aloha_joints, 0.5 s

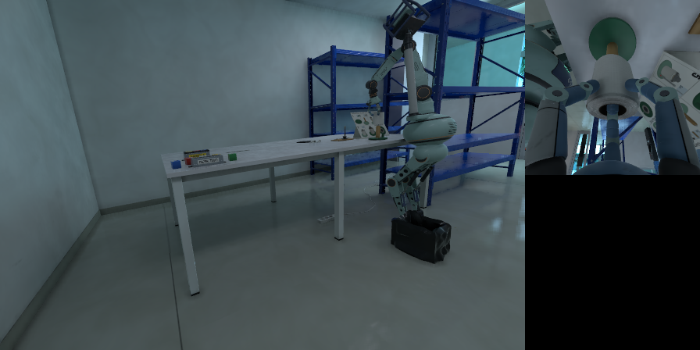R joints -43 4 129 -24 55 88, 242 151 982, 0 -32 -95, 88 -46 15, 34, tips 0 -30 147, 27 14 147, -12 7 145. Torso joints 257. Base. Camera -1087 1965 947, 88 -43 -22, -45 -89 -7
[-0.744, 0.073, 2.259, -0.414, 0.969, 1.538, 0.24, 0.000, -0.030, 0.147, 0.027, 0.014, 0.147, -0.012, 0.007, 0.145, 0.257, 0.000, 0.000, 0.000]

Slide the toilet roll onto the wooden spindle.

[-0.727, 0.207, 2.308, -0.480, 0.800, 1.624, 0.13, 0.000, -0.029, 0.146, 0.025, 0.015, 0.147, -0.010, 0.006, 0.143, 0.257, 0.000, 0.000, 0.000]
